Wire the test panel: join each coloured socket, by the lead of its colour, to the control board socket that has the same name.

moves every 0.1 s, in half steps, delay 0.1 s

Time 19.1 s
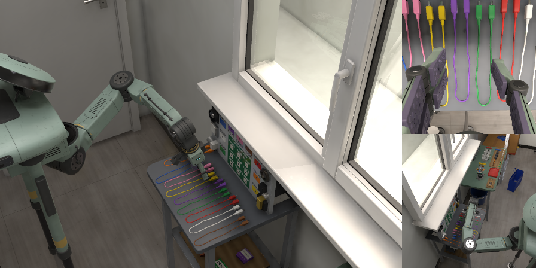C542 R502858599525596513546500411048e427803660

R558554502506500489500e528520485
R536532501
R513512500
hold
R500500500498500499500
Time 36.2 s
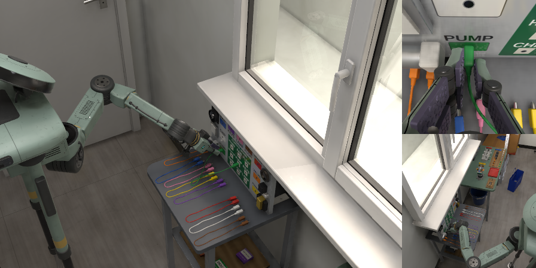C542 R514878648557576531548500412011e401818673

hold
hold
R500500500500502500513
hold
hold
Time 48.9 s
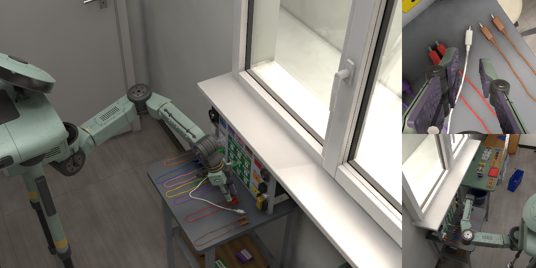C542 R526868579534594494483500401024e443810648

R531578497500514500500e515542491
R529572496500510500500
R524562496500506500500
R518546497
R508526499
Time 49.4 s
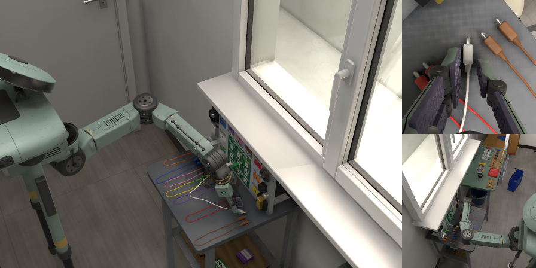C542 R533885578532594491475500403019e447819645

hold
hold
R500504500500500500481
hold
hold
hold
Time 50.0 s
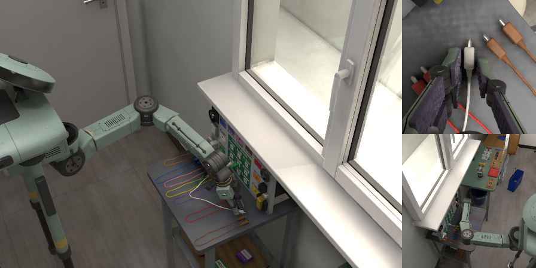C542 R534887579533594492475501403017e448821645

R500502497
hold
hold
hold
R489472504498498499500
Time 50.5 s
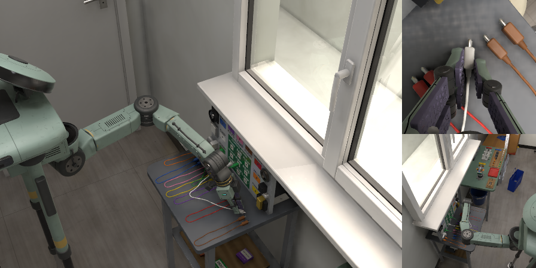C542 R534887579533594492475501403011e448821645

R477442515498494499500e479462522
R472422544500482497500e465452533
R471428570500472497500e453456541
R473436589500468497500e443462547
R474438598500466497500e440460544
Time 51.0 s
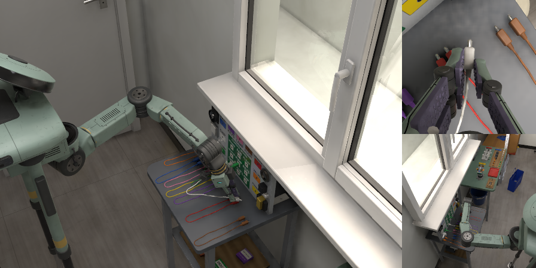C542 R529874586536593495486500401011e441813651

R471446601500466497500e437464542
R472452604500466497500e437470539
R472462606500466497500e437476536
R473468605500466497500e440482531
R472478606503466497500e440484528
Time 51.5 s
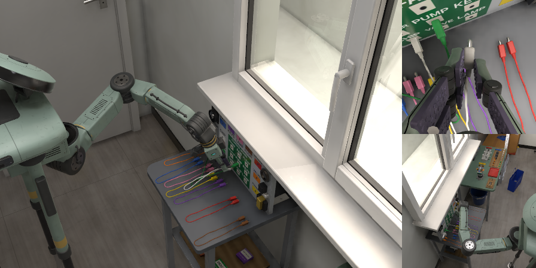C542 R521861612539592506516500401011e424805662

R470484612503466497500e439486527
R470494605503468497500e445492522
R471500595503470497500e449500520
R474510575501480498500e458504517
R479514550e469508513
